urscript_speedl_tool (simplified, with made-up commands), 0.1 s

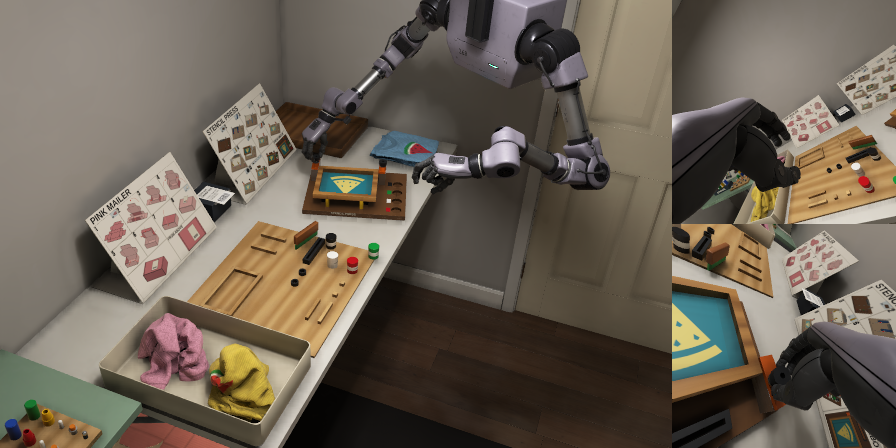R -60 1349 2283, 1 100 0, -80 1 -61, 21, tips 14 28 124, 22 65 125, 5 64 124, -12 41 56, -28 40 51. L 253 1038 1618, -52 84 12, 82 54 -20, 40, tips 15 -19 124, 23 -74 126, 5 -74 125, -11 -40 66, -27 -38 59. Base. Camera 1450, 1 59 81, 100 -1 0

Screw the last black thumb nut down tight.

right: speedl(in_tool([0.004, 0.002, -0.001, 0.00, 0.01, 1.18]), a=5)
right: rq_move(239)
right: set_thumb([0.000, 0.000, 0.000])
right: set_index([0.000, 0.000, 0.000])
right: set_middle([0.000, 0.000, 0.000])
right: set_ring([0.000, 0.000, 0.000])
right: set_little([0.000, 0.000, 0.000])
left: speedl(in_tool([0.000, 0.000, 0.000, 0.00, 0.00, 0.00]), a=5)
left: rq_move(149)
left: set_thumb([0.000, 0.000, 0.000])
left: set_index([0.000, 0.000, 0.000])
left: set_middle([0.000, 0.000, 0.000])
left: set_ring([0.000, 0.000, 0.000])
left: set_little([0.000, 0.000, 0.000])
set_base([0.000, 0.000, 0.00])
